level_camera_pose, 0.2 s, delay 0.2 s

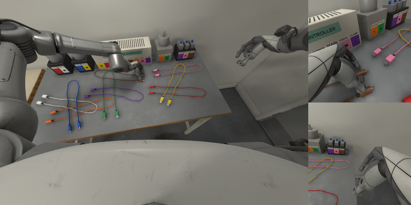R 393 334 406, -33 94 9, 26 0 97, 13, tips 16 30 122, 18 71 124, 7 47 80, -11 43 72. L -81 557 516, 40 91 -7, -12 -2 -99, 12, tips 16 -31 122, 18 -71 123, 7 -47 80, -11 -43 72. Base. Head 0 62. Camera 1385, 0 88 47, 100 0 0
R598583352467594509526500597013t500500500i500500500m500500500r500500500 L480639379540591493488498401012t500500500i500500500m500500500r500500500 B500500500 E500500

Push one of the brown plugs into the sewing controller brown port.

R598584352467594508526500597013 L480641379540591495488500401001t502492500i500508500r501500500
